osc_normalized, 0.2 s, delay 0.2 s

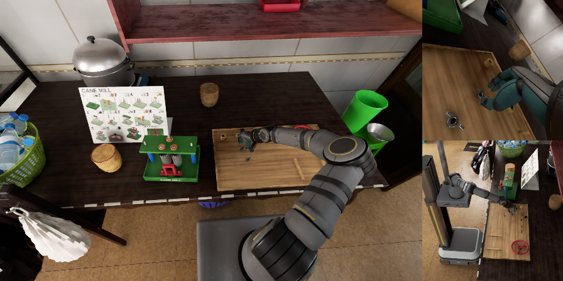R 554 -48 800, 1 0 -100, 88 48 1, 27, tips 13 20 104, 17 60 106, 4 59 105. Base. Camera 15 153 1544, 61 -4 -79, -7 -100 0

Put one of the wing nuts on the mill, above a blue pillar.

[0.006, 0.006, -0.014, 0.000, 0.000, 0.000, 0.33, 0.000, 0.000, 0.000, 0.000, 0.000, 0.000, 0.000, 0.000, 0.000, 0.000, 0.000, 0.000]
